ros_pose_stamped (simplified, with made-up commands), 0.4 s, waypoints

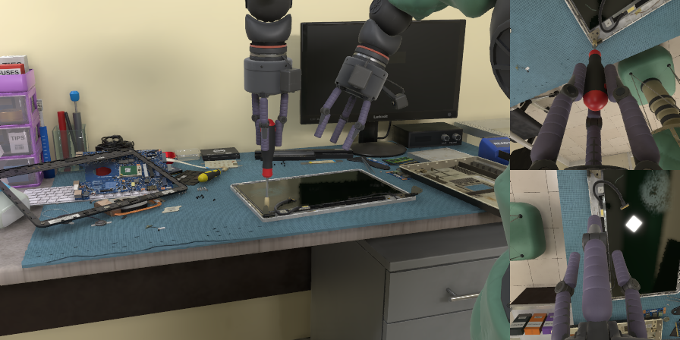R 702 51 149, 1 42 -91, 86 47 23, 51. L 694 182 155, 8 0 -100, 1 -100 1, 25. Camera -185 429 364, 93 -24 -28, -25 -97 -2
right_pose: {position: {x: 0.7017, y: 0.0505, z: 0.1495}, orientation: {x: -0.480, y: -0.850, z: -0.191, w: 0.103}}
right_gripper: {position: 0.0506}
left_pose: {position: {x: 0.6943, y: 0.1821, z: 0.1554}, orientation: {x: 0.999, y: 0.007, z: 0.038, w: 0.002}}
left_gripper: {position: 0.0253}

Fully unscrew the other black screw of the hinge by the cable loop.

right_pose: {position: {x: 0.7016, y: 0.0506, z: 0.1496}, orientation: {x: -0.480, y: -0.850, z: -0.191, w: 0.103}}
right_gripper: {position: 0.0511}
left_pose: {position: {x: 0.6943, y: 0.1823, z: 0.1483}, orientation: {x: 0.997, y: 0.067, z: 0.038, w: 0.003}}
left_gripper: {position: 0.0004}
